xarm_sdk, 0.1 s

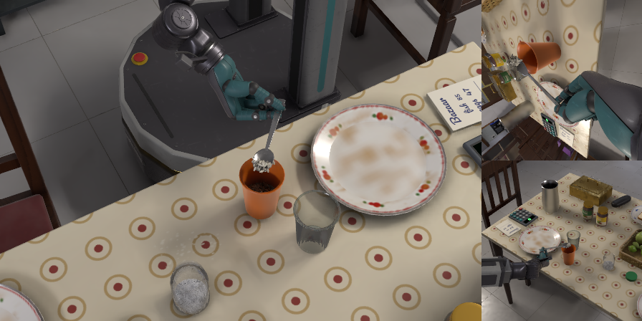R 199 586 120, -67 74 7, 19 27 -94, 0, tips 15 42 122, 24 56 121, 7 51 122, -8 29 64, -17 31 57. Camera 671 1319 1243, -27 -49 -83, -88 48 0
arm.set_servo_cartesian([198.9, 586.4, 120.0, -85.5, -18.9, 40.8])
arm.set_gripper_position(0)
arm.move_thumb(15.2, 42.3, 122.1)
arm.move_index(23.6, 55.8, 121.4)
arm.move_middle(6.5, 51.2, 122.3)
arm.move_ring(-8.0, 28.8, 64.2)
arm.move_little(-17.0, 31.1, 56.8)

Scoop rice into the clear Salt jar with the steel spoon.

arm.set_servo_cartesian([199.1, 585.5, 118.8, -85.7, -20.2, 41.3])
arm.move_thumb(17.2, 82.4, 95.0)
arm.move_index(20.6, 41.3, 116.5)
arm.move_middle(2.6, 26.2, 104.3)
arm.move_ring(-7.7, 29.1, 62.7)
arm.move_little(-16.2, 31.2, 58.3)
